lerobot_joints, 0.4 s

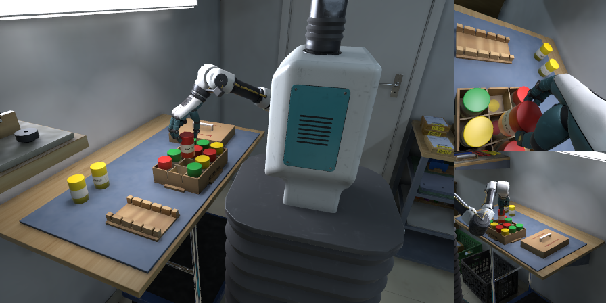R joints 4 56 132 70 -78 -6, 395 -275 168, 0 0 -100, 71 70 0, 43, tips 15 15 124, 24 73 125, 6 73 125, -10 42 56, -22 42 51. Torso joints 446. Base. Camera -1 591 603, 24 -85 -46, -96 -28 1
{"j1.pos": 4.2, "j2.pos": 56.0, "j3.pos": 131.6, "j4.pos": 70.3, "j5.pos": -78.5, "j6.pos": -6.4, "grip.pos": 45, "thumb_x.pos": 15.1, "thumb_y.pos": 15.1, "thumb_z.pos": 124.3, "index_x.pos": 24.0, "index_y.pos": 73.1, "index_z.pos": 125.1, "middle_x.pos": 5.9, "middle_y.pos": 73.1, "middle_z.pos": 125.1, "ring_x.pos": -9.7, "ring_y.pos": 42.3, "ring_z.pos": 55.9, "little_x.pos": -21.9, "little_y.pos": 41.9, "little_z.pos": 50.8, "t1.pos": 446.3, "forward.pos": 0.0, "left.pos": 0.0, "turn_left.pos": 0.0}

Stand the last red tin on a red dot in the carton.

{"j1.pos": 1.0, "j2.pos": 49.1, "j3.pos": 129.1, "j4.pos": 64.4, "j5.pos": -79.1, "j6.pos": -11.6, "grip.pos": 29, "thumb_x.pos": 16.1, "thumb_y.pos": 32.7, "thumb_z.pos": 121.5, "index_x.pos": 22.9, "index_y.pos": 64.9, "index_z.pos": 123.9, "middle_x.pos": 5.8, "middle_y.pos": 64.5, "middle_z.pos": 122.9, "ring_x.pos": -9.8, "ring_y.pos": 42.2, "ring_z.pos": 55.9, "little_x.pos": -21.6, "little_y.pos": 41.9, "little_z.pos": 50.8, "t1.pos": 446.2, "forward.pos": 0.0, "left.pos": 0.0, "turn_left.pos": 0.0}
